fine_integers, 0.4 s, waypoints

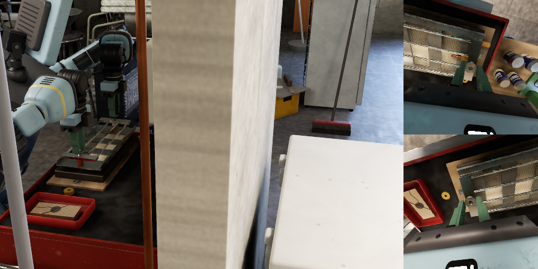R 378 -130 111, 1 0 -100, 0 100 0, 26. L 378 163 117, -1 -1 -100, 0 100 -1, 26. Base. Camera 1052 -1462 798, -20 89 -40, 98 22 1
37774,-13047,11148,-65,31361,30,2610,37750,16257,11677,63,-31342,135,2610,0,0,0

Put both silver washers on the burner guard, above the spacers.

37819,-13068,11095,-81,31368,34,2256,37549,16379,11190,55,-31304,138,2256,3,2,2
